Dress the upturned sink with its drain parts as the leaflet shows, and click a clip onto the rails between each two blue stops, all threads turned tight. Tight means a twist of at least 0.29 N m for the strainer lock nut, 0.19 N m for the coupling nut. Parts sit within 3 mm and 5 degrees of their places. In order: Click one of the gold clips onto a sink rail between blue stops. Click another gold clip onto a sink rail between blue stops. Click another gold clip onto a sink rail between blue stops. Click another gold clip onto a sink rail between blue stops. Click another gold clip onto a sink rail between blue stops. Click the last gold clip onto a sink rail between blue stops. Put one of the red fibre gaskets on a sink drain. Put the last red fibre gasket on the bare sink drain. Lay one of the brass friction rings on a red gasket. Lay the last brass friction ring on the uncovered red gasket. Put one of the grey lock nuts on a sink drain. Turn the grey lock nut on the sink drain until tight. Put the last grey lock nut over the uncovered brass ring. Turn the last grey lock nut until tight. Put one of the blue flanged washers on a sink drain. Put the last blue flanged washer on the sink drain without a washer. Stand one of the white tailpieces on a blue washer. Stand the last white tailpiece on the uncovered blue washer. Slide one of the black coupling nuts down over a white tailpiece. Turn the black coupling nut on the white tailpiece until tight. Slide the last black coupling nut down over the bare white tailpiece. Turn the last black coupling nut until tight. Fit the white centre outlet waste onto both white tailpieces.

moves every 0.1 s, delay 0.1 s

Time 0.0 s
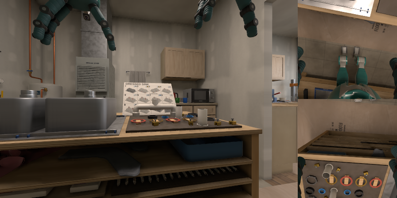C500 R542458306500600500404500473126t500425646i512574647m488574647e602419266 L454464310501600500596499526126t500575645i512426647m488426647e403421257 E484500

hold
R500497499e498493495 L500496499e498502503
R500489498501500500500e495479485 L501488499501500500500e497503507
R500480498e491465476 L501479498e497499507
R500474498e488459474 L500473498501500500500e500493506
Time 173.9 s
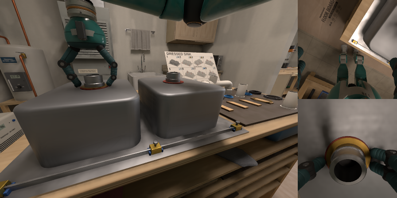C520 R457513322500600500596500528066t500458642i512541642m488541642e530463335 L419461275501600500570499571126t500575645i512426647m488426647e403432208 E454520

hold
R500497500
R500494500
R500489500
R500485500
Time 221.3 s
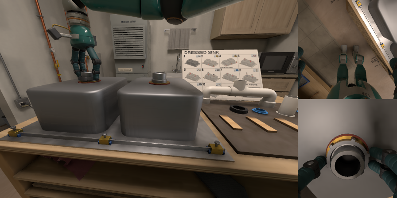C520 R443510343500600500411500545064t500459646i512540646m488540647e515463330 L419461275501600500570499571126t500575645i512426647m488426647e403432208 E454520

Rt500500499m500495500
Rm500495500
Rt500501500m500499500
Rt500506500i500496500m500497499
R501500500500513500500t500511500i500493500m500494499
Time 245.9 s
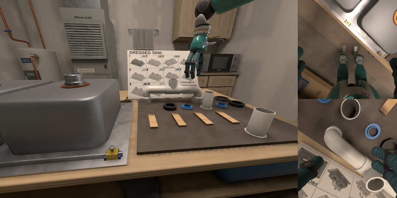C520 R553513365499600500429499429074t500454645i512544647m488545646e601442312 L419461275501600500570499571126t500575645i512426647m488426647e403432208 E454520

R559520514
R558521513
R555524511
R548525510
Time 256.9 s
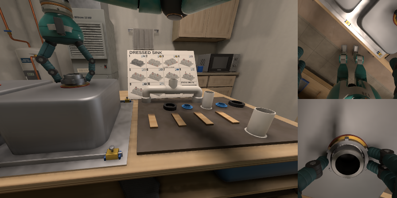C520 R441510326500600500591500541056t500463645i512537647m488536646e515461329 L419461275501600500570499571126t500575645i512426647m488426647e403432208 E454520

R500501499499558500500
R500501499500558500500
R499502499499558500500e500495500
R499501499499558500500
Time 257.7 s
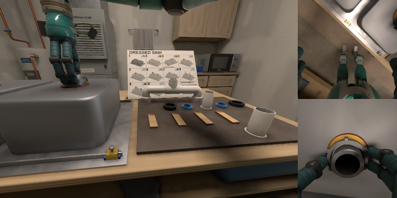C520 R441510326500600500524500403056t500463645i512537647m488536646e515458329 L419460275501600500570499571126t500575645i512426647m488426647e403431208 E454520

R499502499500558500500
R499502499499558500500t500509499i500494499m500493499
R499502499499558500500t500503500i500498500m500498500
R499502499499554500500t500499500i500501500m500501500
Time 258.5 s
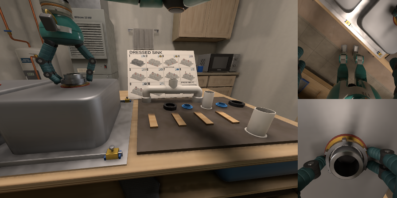C520 R441510326500600500408500460062t500459645i512538647m488538646e515457329 L419460275501600500570499571126t500575645i512426647m488426647e403431208 E454520

hold
hold
R500500500500475500500t500499500m500501500
R500500500500451500500
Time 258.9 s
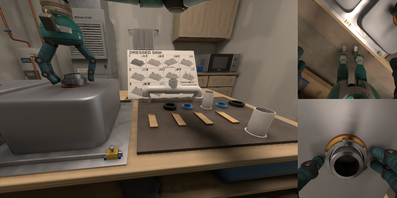C520 R441510326500600500408500461071t500455645i512543647m488544646e515457329 L419460275501600500570499571126t500575645i512426647m488426647e403431208 E454520

R500500500501443500500
R500500500501442501500
R500500500500441501500
R500500500500442500500
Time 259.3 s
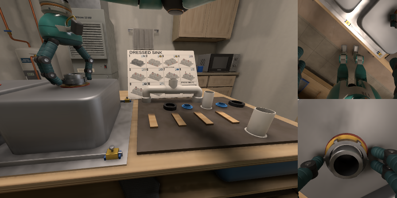C520 R441510326500600500465500406072t500455645i512544647m488544646e515458329 L419460275501600500570499571126t500575645i512426647m488426647e403431208 E454520

R500501500501442500500
R500501500501442501500
R500500500501442501500
R500499501501442500500
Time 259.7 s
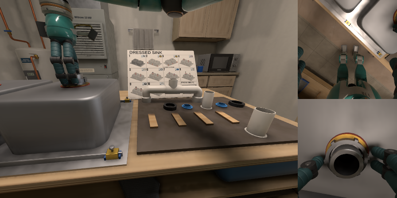C520 R441510326500600500550500413072t500455645i512544647m488544646e515459329 L419460275501600500570499571126t500575645i512426647m488426647e403431208 E454520

R500500500501442500500
R500500500500442500500
R500500500500442500500
R500500500501442501500
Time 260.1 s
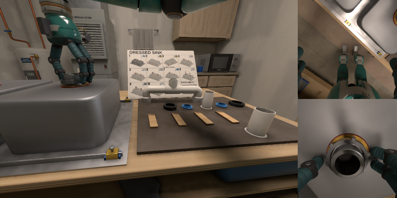C520 R441510326500600500599500483072t500455645i512544647m488544646e515460329 L419460275501600500570499571126t500575645i512426647m488426647e403431208 E454520

R500500500501441501500
R500500500500441500500
R500501500500442500500
R500501500501442500500
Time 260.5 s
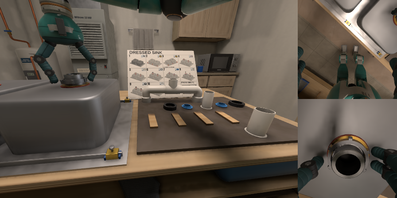C520 R441510326500600500575500566072t500455645i512544647m488544646e514461329 L419460275501600500570499571126t500575645i512426647m488426647e403431208 E454520

R500500500501442501500
R500500500500442501500
R500500500500442500500
R500500500501442500500t500504500i500496500m500496500
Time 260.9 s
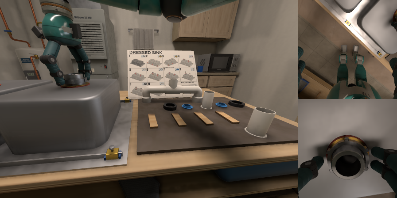C520 R441510326500600500497500600072t500455645i512544647m488544646e515462329 L419460275501600500570499571126t500575645i512426647m488426647e403431208 E454520

R500500500501442501500t500505500i500495500m500495500
R500500500500446501500t500505500i500495500m500495500
R500500500500466500500t500505500i500495500m500495500
Rt500505500i500495500m500501500
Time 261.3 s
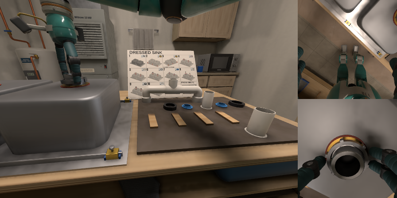C520 R441510326499600500422500563064t500459645i512540647m488540646e515463329 L419460275501600500570499571126t500575645i512426647m488426647e403431208 E454520

R500500500500498500500t500505500i500495500m500502500
Rt500501500i500499500m500499500
Rt500505499i500496499m500494499
R500500500500504500500t500510498i500492499m500490499
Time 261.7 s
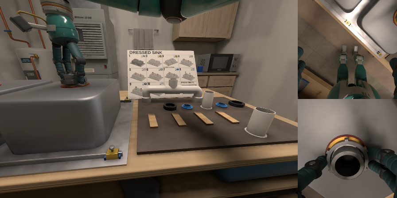C520 R441510326500600500416500554060t500462646i512538647m488540646e515463329 L419460275501600500570499571126t500575645i512426647m488426647e403431208 E454520

R499500500500525500500t500511498i500491499m500491499
R499500500500547499500t500512498i500490499m500491499e500495499
R500500500500556499500
R500500500499558500500
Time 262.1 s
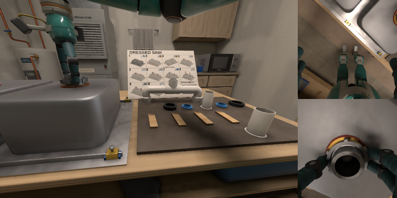C520 R441510326500600500441500581057t500463645i512537646m488537646e514462329 L419460275501600500570499571126t500575645i512426647m488426647e403431208 E454520

R500500500499558500500
R500500500499558500500
R500500499499559499500
R500500499499559499500
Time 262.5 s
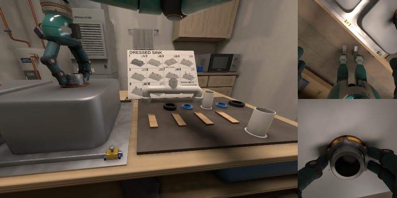C520 R441510326500600500524500597057t500463645i512537646m488537646e515461329 L419461275501600500570499571126t500575645i512426647m488426647e403431208 E454520

R500500499499558500500
R500500499500558500500
R500500499499558500500
R500500499499558500500
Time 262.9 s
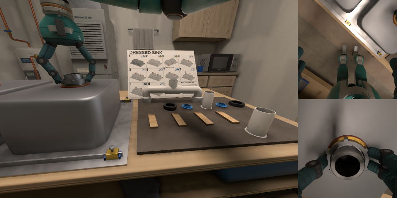C520 R441510326500600501591500542057t500463645i512537646m488537646e515460329 L419461275501600500570499571126t500575645i512426647m488426647e403431208 E454520

R500500499499559500500
R499500499499559500500
R499500499499558500500
R499500499499558500500
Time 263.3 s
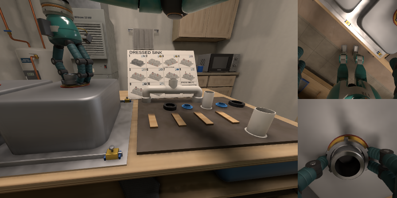C520 R441510327500600500590500456056t500463645i512536646m488537646e515460329 L419461275501600500570499571126t500575645i512426647m488426647e403431208 E454520

R499500499500558499500
R499500499500558499500
R499500499499559500500
R499500499499559500500e501495500
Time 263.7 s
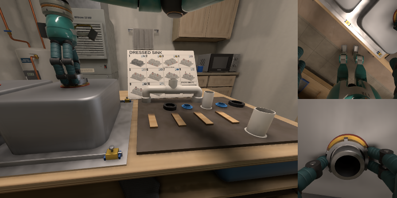C520 R441510327501600500524500403056t500463645i512536647m488537646e514459329 L419461275501600500570499571126t500575645i512426647m488426647e403431208 E454520

R499500499499558500500
R499500499500558500500t500509499i500494499m500493499
R499500499500558500500t500503500i500498500m500498500
R499500499499554500500t500499500i500501500m500501500
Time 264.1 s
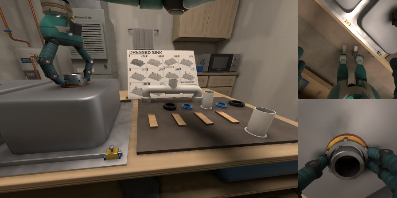C520 R441510326500600500440500420057t500463645i512536647m488537646e515457329 L419460275501600500570499571126t500575645i512426647m488426647e403431208 E454520

R499500500499534500500t500498500i500502500m500503500
R499500500500512500500t500497500i500504500m500504500
R500500500500502500500t500497500i500505500m500504500
Rt500495500i500506500m500505500
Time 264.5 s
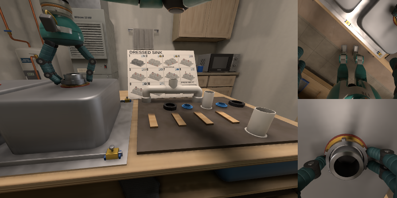C520 R441510326500600500408500461062t500459645i512538647m488539646e515457329 L419460275501600500570499571126t500575645i512426647m488426647e403431208 E454520

R500500500
hold
R500500500500487500500t500499500
R500500500500463500500
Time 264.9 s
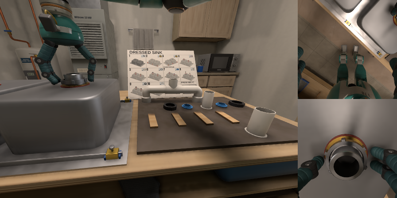C520 R441510326500600500408500461071t500455645i512543647m488543646e515457329 L419460275501600500570499571126t500575645i512426647m488426647e403431208 E454520

R500500500501447500500
R500500500501443501500
R500500500500442501500
R500500501500441500500
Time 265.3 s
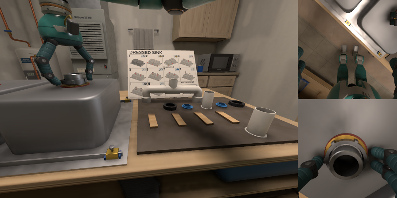C520 R441510326500600500454500411072t500455646i512543647m488544646e515458329 L419460275501600500570499571126t500575645i512426647m488426647e403431208 E454520

R500500500501441500500
R500501500501442501500
R500501500501442501500
R500500500501442500500
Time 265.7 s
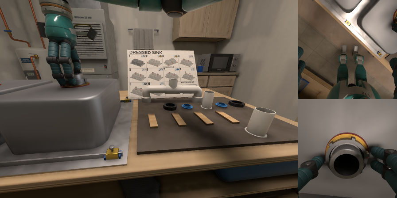C520 R441510326500600500540500408072t500455646i512543647m488544646e515459329 L419460275501600500570499571126t500575645i512426647m488426647e403431208 E454520

R500499500501442500500
R500500500500441500500
R500500500500441500500
R500500500501442501500
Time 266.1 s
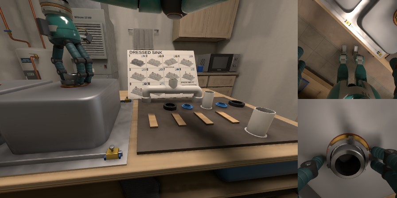C520 R441510326500600500596500473072t500455646i512543647m488544646e514460329 L419460275501600500570499571126t500575645i512426647m488426647e403431208 E454520

R500500500501442501500
R500500500500442500500
R500500500500442500500
R500500500501441501500
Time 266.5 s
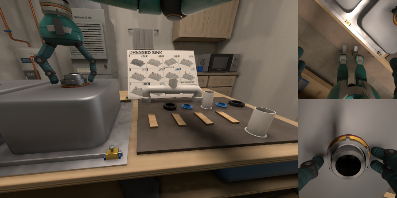C520 R441510326500600500582500557072t500455646i512543647m488544646e514461329 L419460275501600500570499571126t500575645i512426647m488426647e403431208 E454520

R500500500501441501500
R500500500501442500500
R500500500501442500500
R500500500500441500500
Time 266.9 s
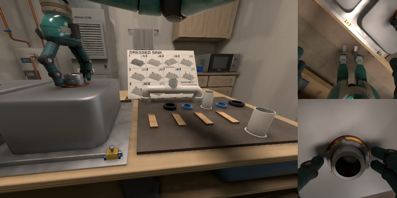C520 R441510326500600500507500600072t500455646i512543647m488544646e514462329 L419460275501600500570499571126t500575645i512426647m488426647e403431208 E454520

R500500500500441500500t500505500i500495500m500495500
R500500500500442501500
R500500500501455501500t500505500i500495500m500495500
R500500500501478500500t500505500i500495500m500495500
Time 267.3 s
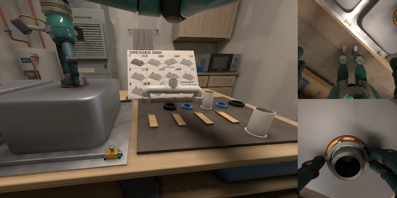C520 R441510326500600500427500569066t500458646i512540647m488541646e514463329 L419460275501600500570499571126t500575645i512426647m488426647e403431208 E454520

Rt500505500i500495500m500495500
Rt500501500i500495500m500495500
Rt500499500i500501500m500495500
R500500500499514500500t500503499i500498499m500498500
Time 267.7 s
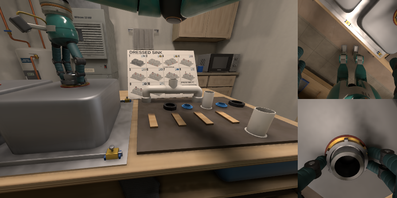C520 R441510326500600500415500553059t500461646i512537647m488537646e514463329 L419460275501600500570499571126t500575645i512426647m488426647e403431208 E454520

R500500500499537500500t500509499i500495499m500496500
R501501500500553500500t500513498i500491499m500493499e501496500
R501500500500558499500m500491499
R501500500499558499500t500511498i500491499m500490498
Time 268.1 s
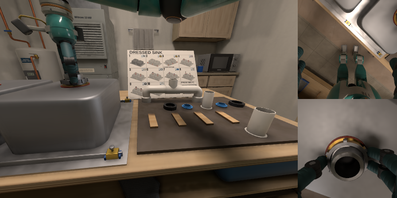C520 R440510326500600500449499586057t500462645i512537646m488537646e515462329 L419460275501600500570499571126t500575645i512426647m488426647e403431208 E454520

R501501500499558500500i500490499
R501500500499559500500m500489499
R501500499499559499500
R501500499499558499500
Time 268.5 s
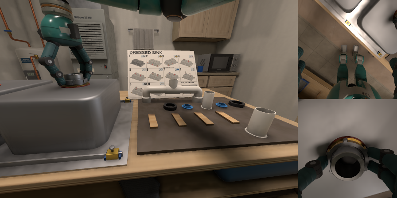C520 R440511326500600500534500594056t500463645i512536646m488536646e515461329 L419461275501600500570499571126t500575645i512426647m488426647e403432208 E454520

R501500498499558500500
R501500498499559500500
R500500498499558500500
R500500497499558500500
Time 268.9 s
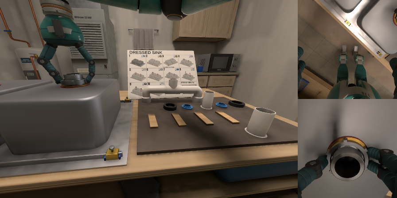C520 R441511327500600501595500532056t500462645i512536646m488536647e515461329 L419461275501600500570499571126t500575645i512426647m488426647e403431208 E454520

R499500497499559500500
R499500497499558500500
R499500497499558500500
R498500498499558500500e501495500
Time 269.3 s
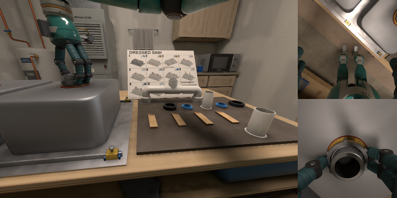C520 R441511327501600500585500448056t500462645i512536646m488536647e514460329 L419461275501600500570499571126t500575645i512426647m488426647e403431208 E454520

R498500498499558500500
R498500498500559500500
R497500499500559500500
R497500499499558501500
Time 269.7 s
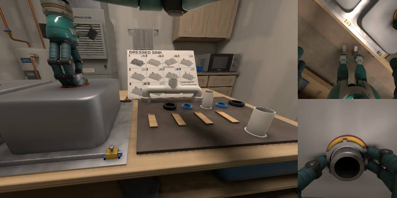C520 R441510326501600500513500401056t500462645i512536646m488536647e515458329 L419460275501600500570499571126t500575645i512426647m488426647e403431208 E454520

R498500499499558501500
R498500500500559500500t500506499i500496499m500495499
R498500500500559499500t500501500i500501500m500501500
R498500501499545500500t500499500i500502500m500502500
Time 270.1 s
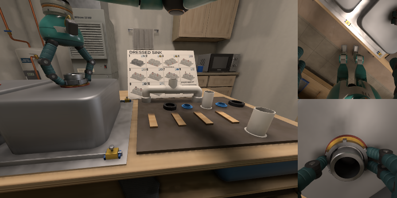C520 R441511326500600500431500427057t500462645i512535646m488536647e515458329 L419460275501600500570499571126t500575645i512426647m488426647e403431208 E454520

R499500501499521501500t500498500i500503500m500503500
R499501500500506500500t500497500i500504500m500503500
Rt500494500i500507500m500506500
R500500500
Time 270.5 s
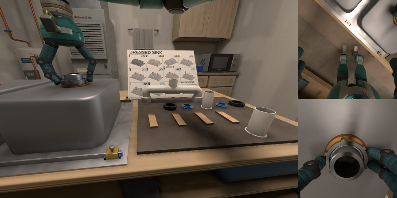C520 R441511326500600500408500461062t500459645i512538646m488539647e515457329 L419460275501600500570499571126t500575645i512426647m488426647e403431208 E454520

Rt500497500m500504500
R500499500500491500500
R500500500500470500500
R500500500500453501500
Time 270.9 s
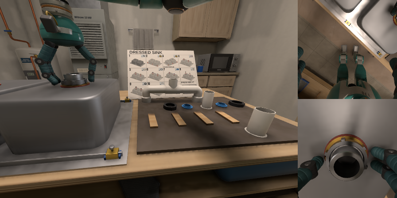C520 R441511326500600500410500456072t500455645i512543646m488544647e515457329 L419460275501600500570499571126t500575645i512426647m488426647e403431208 E454520

R500500500500447501500
R500500500501446500500
R500500500501446500500
R500500500501446501500
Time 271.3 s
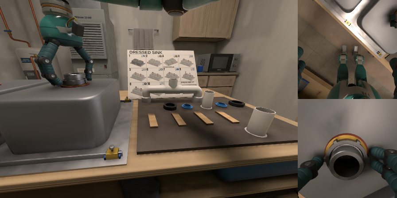C520 R441511326500600500465500406072t500455645i512544646m488544647e515458329 L419460275501600500570499571126t500575645i512426647m488426647e403431208 E454520

R500501500500445501500
R500501500500445500500
R500500500501446500500
R500499500501446501500
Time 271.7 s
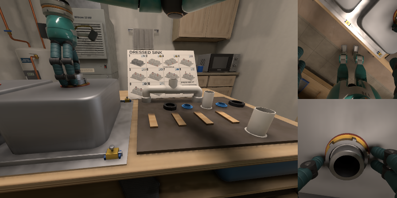C520 R441511326500600499545499411072t500455645i512544646m488544647e515460329 L419460275501600500570499571126t500575645i512426647m488426647e403431208 E454520

R500500500501446501500
R500500500501446500500
R500500500501446500500
R500500500500446500500
